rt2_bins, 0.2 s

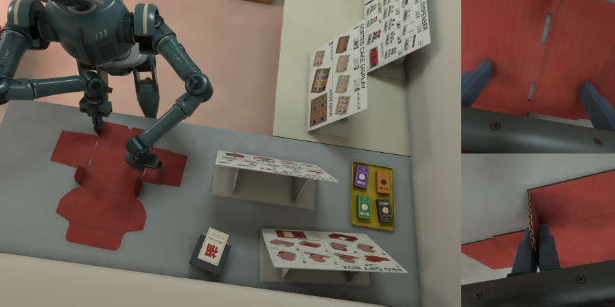R 336 -7 36, 46 -10 -88, 20 98 -1, 5. L 503 195 15, 0 0 -100, 21 98 0, 110. Base. Camera 927 428 1313, -35 8 -93, 2 100 8

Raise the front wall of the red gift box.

0 128 128 128 128 127 128 243 128 128 128 128 128 128 0 128 128 128
